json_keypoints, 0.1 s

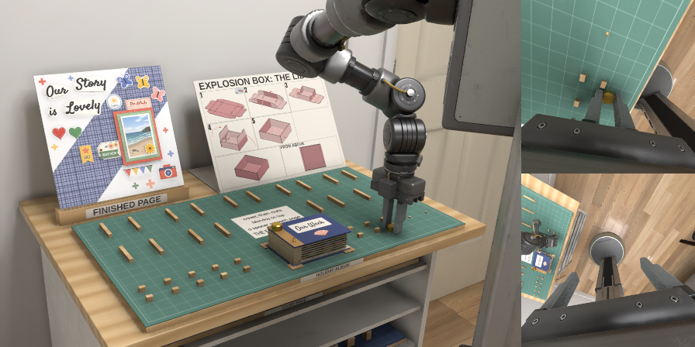R 305 -86 1318, 0 0 -100, 0 -100 0, 110. L 379 243 872, 0 0 -100, -56 -83 0, 21. Base. Camera -842 189 1448, 89 27 -37, 30 -95 3
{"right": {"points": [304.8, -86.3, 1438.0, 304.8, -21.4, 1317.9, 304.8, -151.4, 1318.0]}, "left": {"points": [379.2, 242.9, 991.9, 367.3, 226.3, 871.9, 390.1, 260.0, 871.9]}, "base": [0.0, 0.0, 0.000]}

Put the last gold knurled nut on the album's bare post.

{"right": {"points": [304.7, -86.2, 1438.1, 304.7, -21.3, 1318.0, 304.7, -151.3, 1318.1]}, "left": {"points": [376.1, 245.9, 1018.8, 367.8, 231.5, 898.8, 384.6, 258.9, 898.7]}, "base": [-0.2, 0.0, 0.000]}
